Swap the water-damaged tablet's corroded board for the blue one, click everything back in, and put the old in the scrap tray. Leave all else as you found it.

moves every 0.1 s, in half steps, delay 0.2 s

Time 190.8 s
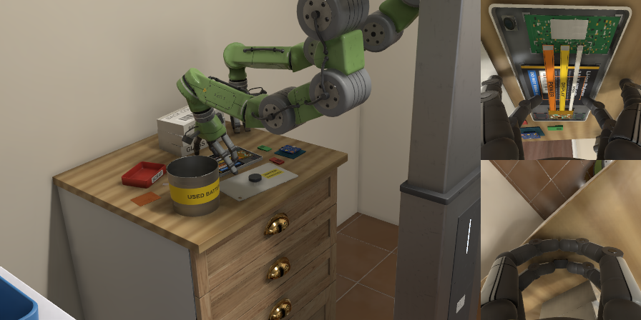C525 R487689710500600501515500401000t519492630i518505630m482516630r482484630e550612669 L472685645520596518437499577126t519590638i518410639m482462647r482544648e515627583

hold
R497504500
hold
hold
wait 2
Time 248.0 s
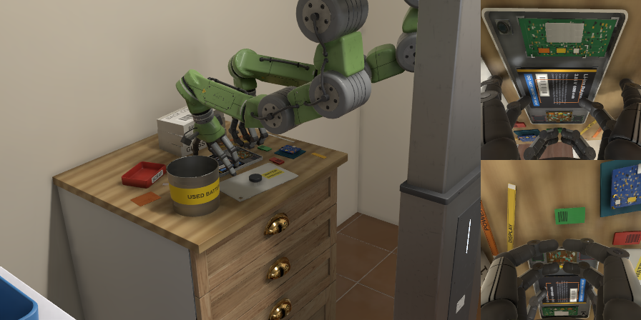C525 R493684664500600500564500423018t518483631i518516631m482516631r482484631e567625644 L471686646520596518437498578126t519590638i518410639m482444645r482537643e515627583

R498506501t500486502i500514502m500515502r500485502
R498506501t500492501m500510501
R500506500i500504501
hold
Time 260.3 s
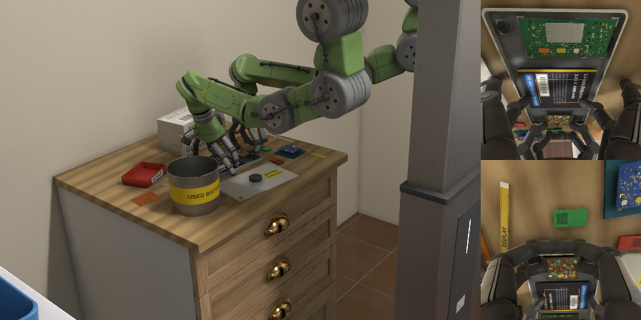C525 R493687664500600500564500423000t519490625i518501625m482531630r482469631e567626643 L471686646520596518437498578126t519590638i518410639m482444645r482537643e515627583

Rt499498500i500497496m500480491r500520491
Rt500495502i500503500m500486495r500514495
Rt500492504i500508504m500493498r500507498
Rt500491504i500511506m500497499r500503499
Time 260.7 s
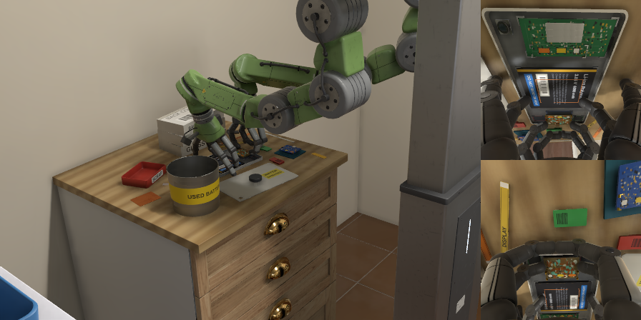C525 R493687664500600500564500423000t518486626i518501624m482531631r482470631e567626643 L471686646520596518437498578126t519590638i518410639m482444645r482537643e515627583

Rt500500501i500501500m500487495r500513495
Rt500514492i500482486m500471485r500529484
Rt500525483i500470470m500460471r500540471
Rt500521485i500474475m500459470r500541469
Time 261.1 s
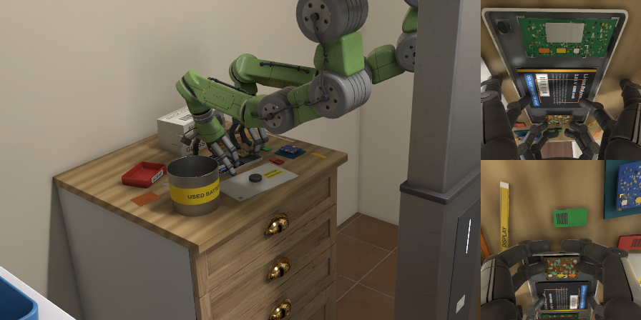C525 R493687664500600500564500423000t518487626i518500623m482531631r482470631e567626643 L471686646520596518437498578126t519590638i518410639m482444645r482537643e515627583

Rt500515491i500479482m500460473r500539472
Rt500510495i500482486m500464478r500536477
Rt500506497i500486490m500469483r500531483
Rt500503499i500491493m500474488r500526487
Rt500499500i500497496m500480491r500520491
Rt500495502i500502500m500486495r500514495
Rt500492504i500508504m500493498r500507498
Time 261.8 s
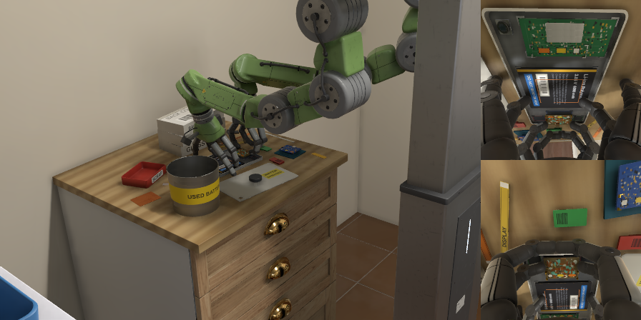C525 R493687664500600500564500423000t519487625i518500624m482531631r482470631e567626643 L471686646520596518437498578126t519590638i518410639m482444645r482537643e515627583

Rt500491504i500511506m500497499r500503499
Rt500503499i500497498m500482493r500518492
Rt500517489i500479482m500467481r500533480
Rt500525482i500470469m500459470r500541469
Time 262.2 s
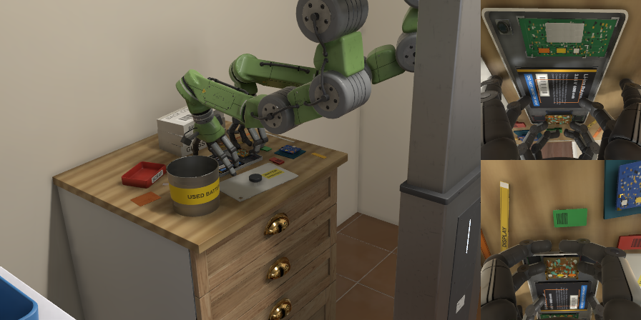C525 R493687664500600500564500423006t519483628i518505626m482531631r482470631e567626643 L471686646520596518437498578126t519590638i518410639m482444645r482537643e515627583

Rt500518488i500477478
Rt500513494i500480483m500462475r500538474
Rt500509496i500483487m500466480r500534479
Rt501505497i500487489m500470484r500530484
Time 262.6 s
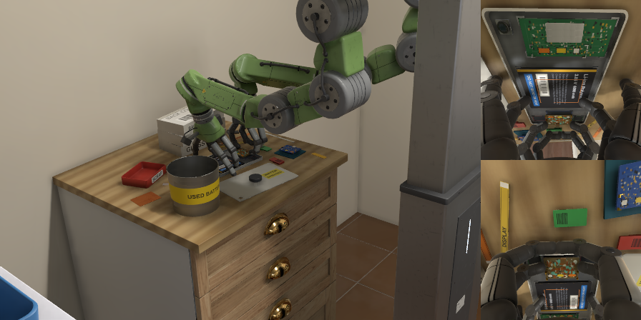C525 R493687664500600500564500423000t518490625i518501625m482531631r482469631e567626643 L471686646520596518437498578126t519590638i518410639m482444645r482537643e515627583

Rt501500498i500492493m500476489r500524488
Rt500497501i500498497m500482493r500518492
Rt500494503i500504501m500488496r500512496
Rt500491504i500510504m500495498r500505498
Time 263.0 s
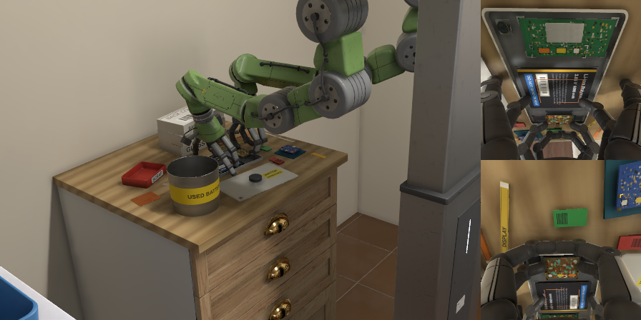C525 R493687664500600500564500423000t519487625i518500624m482531631r482470631e567626643 L471686646520596518437498578126t519590638i518410639m482444645r482537643e515627583

Rt500492504i500511506m500497499r500503499
Rt500504498i500495497m500482493r500518492
Rt500518489i500477481m500467481r500533480
Rt500525482i500469468m500459470r500541469
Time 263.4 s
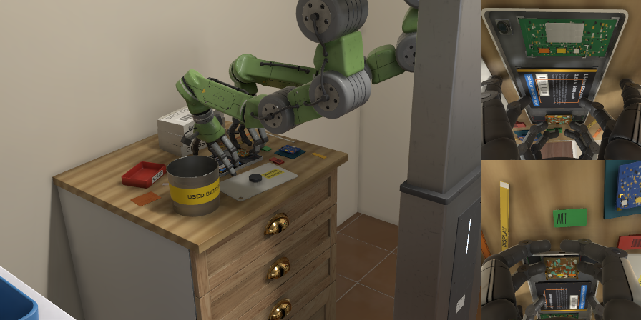C525 R493687664500600500564500423012t519480629i518508628m482531631r482470631e567626643 L471686646520596518437498578126t519590638i518410639m482444645r482537643e515627583

Rt500518488i500477478
Rt500513494i500481484m500462476r500538475
Rt500509497i500484488m500466481r500533480
Rt500504497i500488490m500471485r500529485
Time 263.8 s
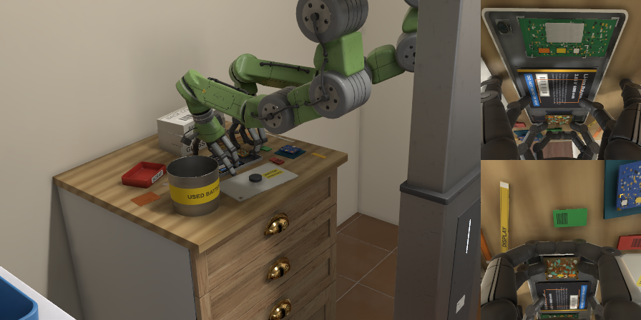C525 R493687664500600500564500423000t518490625i518501625m482531631r482469631e567626643 L471686646520596518437498578126t519590638i518410639m482444645r482537643e515627583

Rt500500499i500493494m500477490r500523490
Rt500496501i500499497m500483493r500517493
Rt500493503i500505501m500490496r500510496
Rt500490505i500511505m500497499r500503499
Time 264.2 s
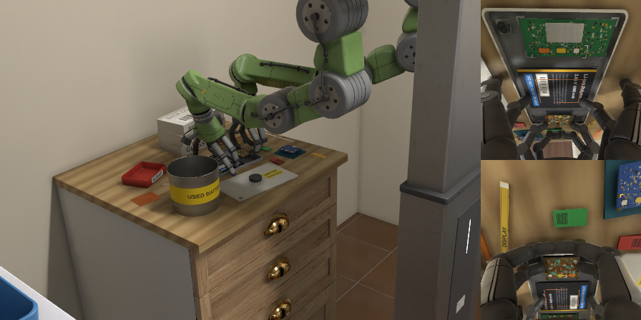C525 R493687664500600500564500423000t518487626i518500624m482531631r482470631e567626643 L471686646520596518437498578126t519590638i518410639m482444645r482537643e515627583

Rt500497502i500503502m500489496r500511496
Rt500512494i500486490m500473486r500527486
Rt501524484i500472473m500461473r500539472
Rt501522484i500473474m500459470r500541469
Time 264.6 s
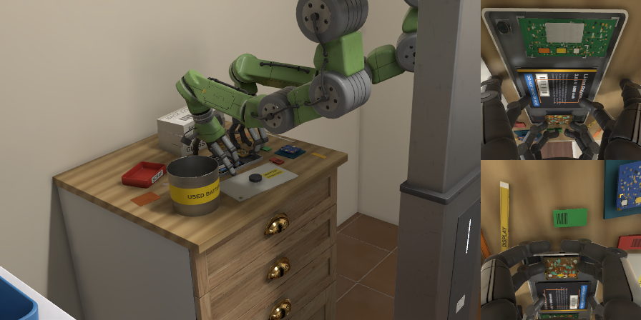C525 R493687664500600500564500423000t518487626i518500623m482531631r482470631e567626643 L471686646520596518437498578126t519590638i518410639m482444645r482537643e515627583

Rt501515491i500479482m500461474r500539473
Rt501510495i500483486m500465479r500535479
Rt501506497i500487490m500470484r500530484
Rt501501498i500491493m500475488r500525488
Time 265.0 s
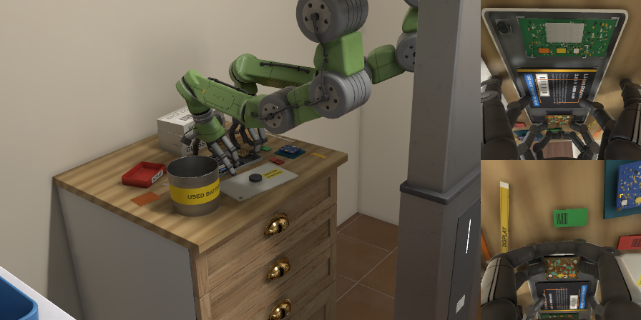C525 R493687664500600500564500423000t518490625i518501625m482531631r482470631e567626643 L471686646520596518437498578126t519590638i518410639m482444645r482537643e515627583

Rt500498501i500497497m500481493r500519492
Rt500494502i500503500m500488495r500512495
Rt500491504i500509504m500495498r500505498
Rt500492504i500510505m500497499r500503499
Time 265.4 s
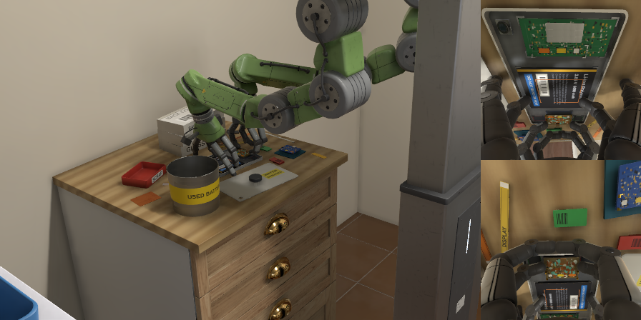C525 R493687664500600500564500423000t519485627i518501624m482531631r482470631e567626643 L471686646520596518437498578126t519590638i518410639m482444645r482537643e515627583

Rt500503499i500497498m500484494r500516493
Rt500517490i500479483m500468483r500531482
Rt500525481i500469469m500459470r500541469
Rt500519487i500477478
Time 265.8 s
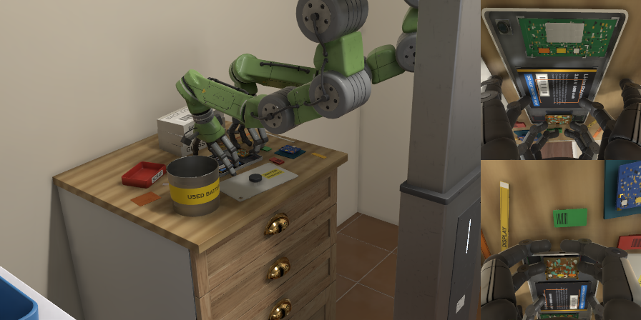C525 R493687664500600500564500423000t519487625i518500623m482531631r482470631e567626643 L471686646520596518437498578126t519590638i518410639m482444645r482537643e515627583

Rt500514493i500480482m500461474r500539473
Rt500510496i500483487m500465480r500535479
Rt501505497i500487489m500470484r500530484
Rt501501498i500492492m500475488r500525488
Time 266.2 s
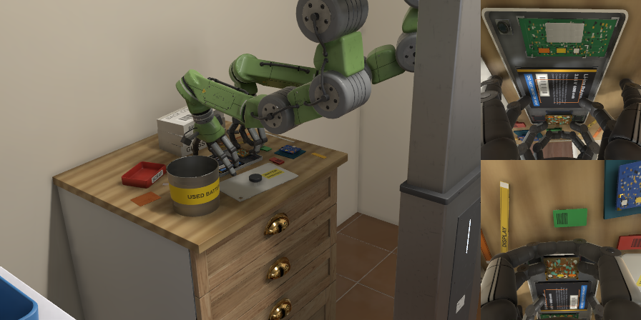C525 R493687664500600500564500423000t518491625i518501625m482531630r482470631e567626643 L471686646520596518437498578126t519590638i518410639m482444645r482537643e515627583

Rt500497500i500497496m500481492r500519492
Rt500494503i500503501m500488496r500512496
Rt500491504i500509504m500495498r500505498
Rt500492504i500511506m500497499r500503499
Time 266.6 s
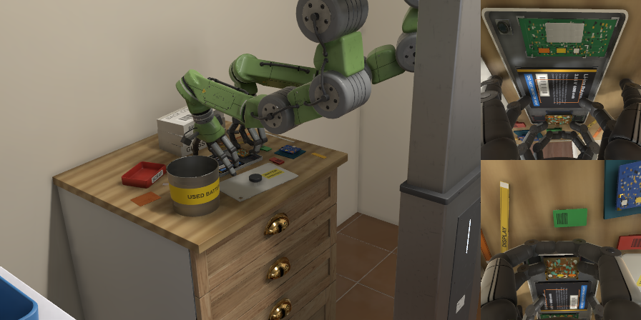C525 R493687664500600500564500423000t518485626i518501624m482531631r482470631e567626643 L471686646520596518437498578126t519590638i518410639m482444645r482537643e515627583

Rt500501500i500501500m500487496r500513495 L507528492
R513492490500504500500t500515492i500481486m500471485r500529485 L507516492
R532482476500508500500t500525483i500469470m500460472r500540471 L505500494
R559482458500510500500i500473474m500459470r500541469 L499484488
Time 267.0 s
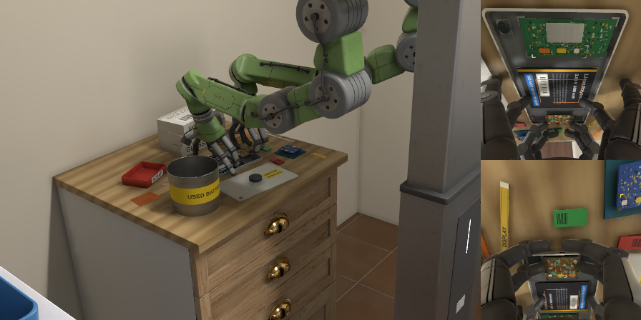C525 R495686663500600500562500422000t519487625i518500623m482531630r482469631e568626643 L471686645520596518437499577126t519590638i518410639m482446646r482538644e515627582

R581490441500512500500t500514492i500479481m500461474r500539473 L491470484m500504502
R591496434500514500500t500510495i500483486m500465479r500535479 L483460480493500510500m500503502
R589498435499514498500t500506497i500487490m500470484r500530484 L482462479483500520500
R587500439499514498500t500503499i500492494m500475489r500525488 L480466480478500527500m500502501
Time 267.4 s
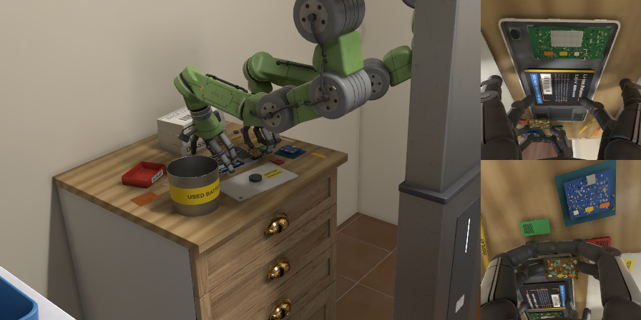C525 R508684653499600501556501417000t519489625i518500624m482531630r482469631e584629637 L469681643517597515437499577126t519590638i518410639m482450648r482540646e516625582

R584504442499514498500t500499501i500497497m500481492r500519492 L480472483476500528500
R584506442499514498500t500495503i500503501m500488496r500512496 L486482488483500520500
R581508441499514498500t500491504i500509504m500495498r500505498 L494492495
R560518457499510498500t500492504i500510505m500497499r500503499
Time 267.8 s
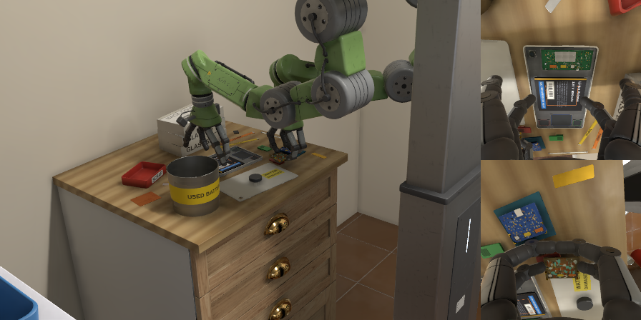C525 R527684639499600501546501411000t519486627i518501625m482531631r482470631e602629633 L464675639499600500437499577126t519590638i518410639m482451649r482540646e517623583

R529528478t500503498i500497497m500484493r500516493
R508526494499502498500t500517490i500479483m500469483r500531482
R499516498t500525482i500469469m500459470r500541469
R502508499t500518487i500476478
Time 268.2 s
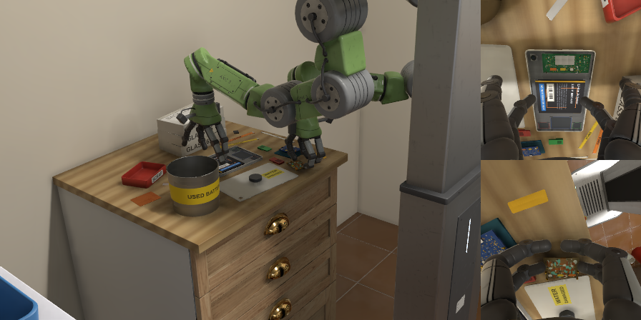C525 R533689635500600500543500410000t519488625i518500623m482531630r482469631e610630633 L464675639499600500437499578126t519590638i518410639m482451649r482540646e517623584

Rt500513492i500479481m500461474r500539473
Rt500510495i500483486m500465480r500535479
R502500499t500506496i500487489m500470484r500530483
Rt500502499i500492493m500475489r500525488
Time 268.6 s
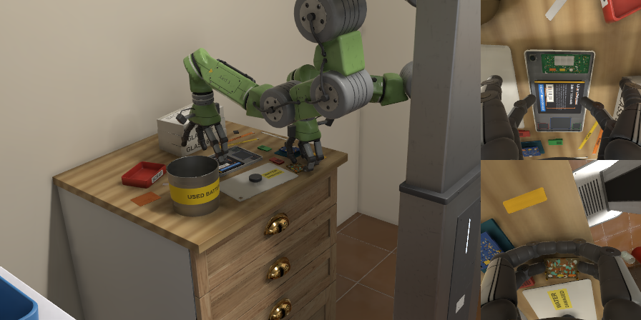C525 R533689635500600500543500410000t518490625i518501625m482531630r482469631e610630632 L464675639499600500437499578126t519590638i518410639m482452649r482540646e517623583

Rt500498501i500497497m500481493r500519492
R502500499t500495503i500503501m500488496r500512496 L500500497
R503498498t500491504i500509504m500495498r500505498 L500500497
Rt500492504i500510505m500497499r500503499 L500500497
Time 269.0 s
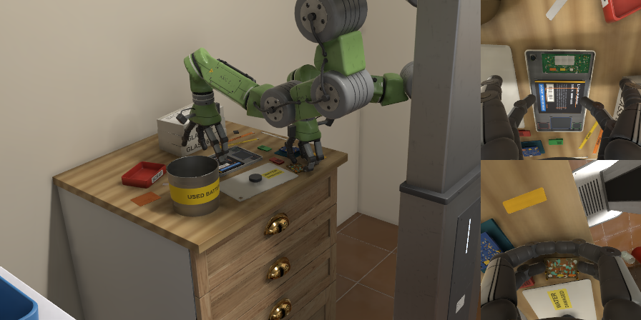C525 R533689635500600500543500410000t518486627i518501625m482531631r482470631e610630632 L464675638499600500437499578126t519590638i518410639m482452649r482540646e517623583

Rt500503499i500497498m500484494r500516494
Rt501517490i500479483m500469483r500531482
Rt501525481i500469469m500459470r500541469
Rt500519486i500476476
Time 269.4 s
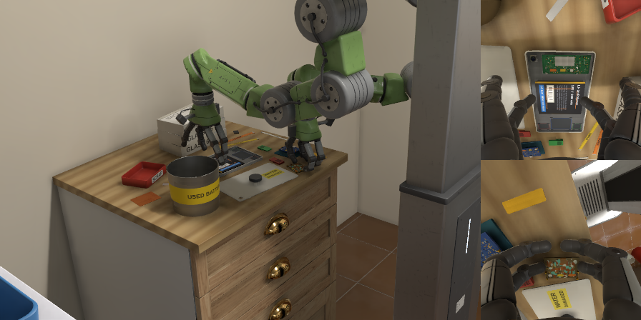C525 R533689635500600500543500410000t518487627i518501624m482531630r482469631e610630632 L464675638499600500437499578126t519590638i518410639m482452649r482540646e517623583

Rt500513493i500481484m500462476r500538476
Rt500499504i500502503m500476494r500524493
Rt500481511i500530513m500498505r500501505
Rt500472512i500539513m500506507r500493507
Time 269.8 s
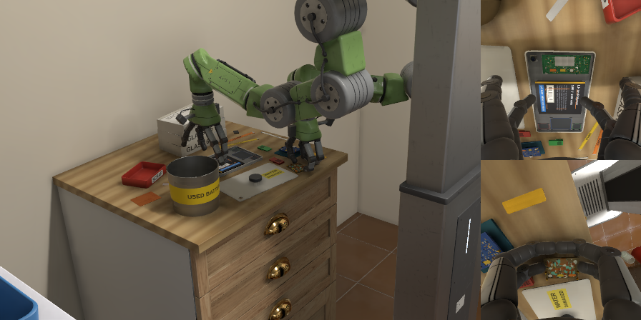C525 R533689635500600500543500410000t518488627i518501625m482531632r482470632e610630632 L464675638499600500437499578126t519590638i518410639m482452649r482540646e517623583

Rm500508506r500491506
Ri500519503m500510505r500490505
Ri500512502m500509504r500491503
Ri500508502r500492503
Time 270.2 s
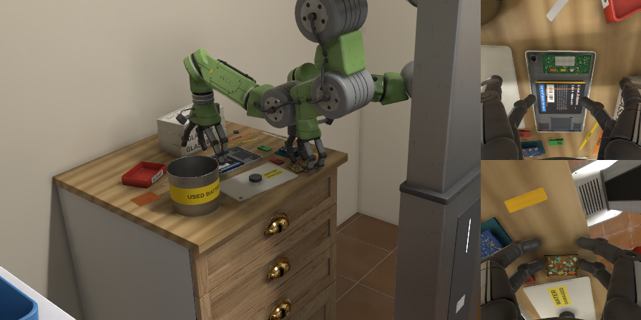C525 R533688635499600500543500410055t518463637i518534637m482534637r482466637e610630632 L464675638499600500437499578126t519590638i518410639m482452649r482540646e517623583

Rt500499500m500508503r500492503
Rt500500499m500508502r500493502
R506508498t500501500m500508502r500493502
R506502498i500502501m500508502
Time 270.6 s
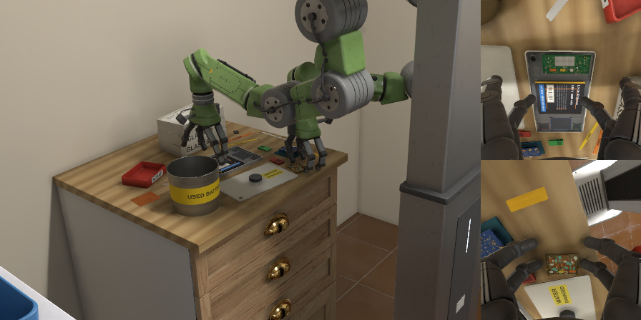C525 R532688635499600500543500410062t518461637i518539638m482537638r482463638e610630632 L464675638499600500437499578126t519590638i518410639m482452649r482540646e517623583

R506482498t500501501
R504456499i500498500m500505501r500495501
R503452500i500497500m500498499r500502499
R504474499i500497499m500495498r500505498
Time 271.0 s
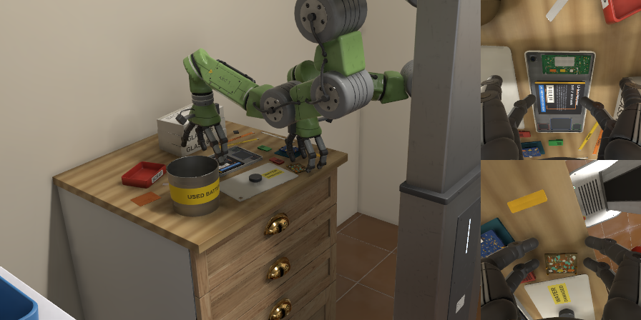C525 R533682635500600500543500410062t518462638i518540639m482544640r482457640e610628632 L463675638499600500437499578126t519590638i518410639m482452649r482540646e517623583

R502494499m500494498 L502498499
hold
Ri500499499r500502499e500488500 Le502490499
R495500514500494500500t500503496i500495494m500495494r500506494
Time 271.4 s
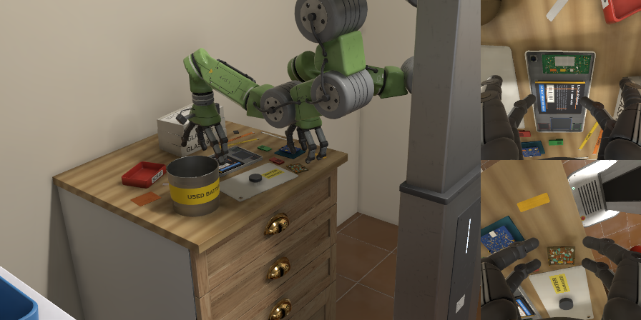C525 R533680635500600500543500410059t518463638i518538638m482538638r482462638e610627632 L464675638499600500437499578126t519590638i518410639m482452649r482540646e517623583

R486502535500482500500t500504495r500505494
R483506553500474500500t500504495r500504495
R479504558500472500500t500505500i500494499m500494499r500506499
R479506558500472500500t500514497i500479493m500479493r500521493
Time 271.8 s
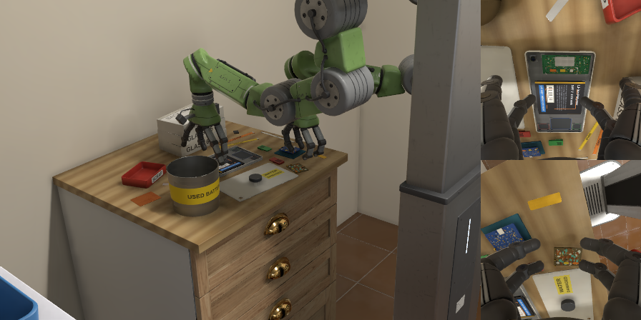C525 R530681643500600500555500416050t518467633i518533632m482533632r482467632e607626633 L464675638499600500437499578126t519590638i518410639m482452649r482540646e517622583

R478506557501472502500t500500499i500501499m500500499r500499499
R478506557501472502500t500505496i500493496m500493496r500507496
R478504557501474502500t500492499i500512502m500512502r500488502
R485502544501480502500t500495500
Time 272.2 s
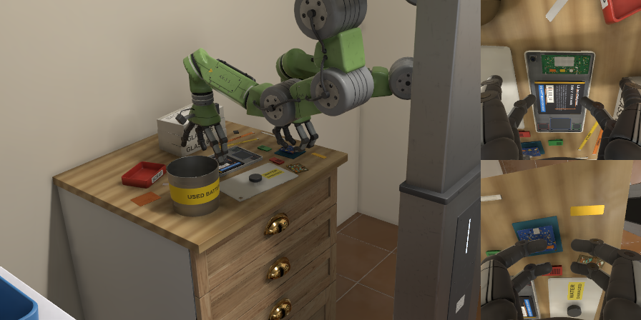C525 R525683655500600499570499429036t518473631i518525629m482525630r482475630e600628634 L463675638499600500437499578126t519590638i518410639m482452649r482540646e517622583

R496500521m500508502
Rt500498501i500504501
hold
hold
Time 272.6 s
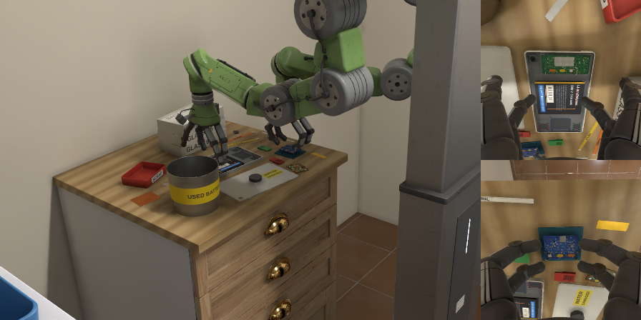C525 R524683660500600499575500434049t518467632i518532631m482532631r482468631e597629636 L463675638499600500437499578126t519590638i518410639m482452649r482540646e517622583

hold
R499504498
R499508498
R502510499502502499500
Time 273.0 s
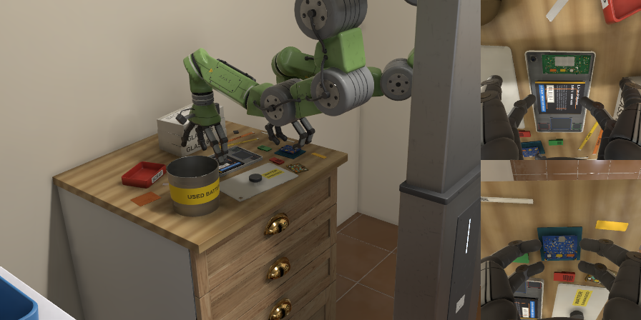C525 R523683660500600500575500434050t518467632i518533631m482532631r482467631e597629636 L464675638499600500437499578126t519590638i518410639m482452649r482540646e517622583

R503508498
R502508499
R502510499
R502510499
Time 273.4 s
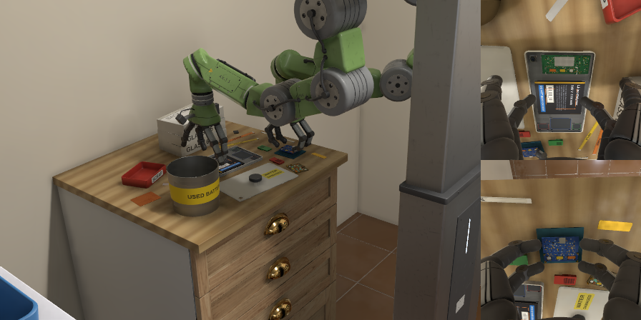C525 R523685660500600500574500433050t518467632i518533631m482532631r482467631e596630636 L464675638499600500437499578126t519590638i518410639m482452649r482540646e517622583

R502508499
R502504499
hold
hold
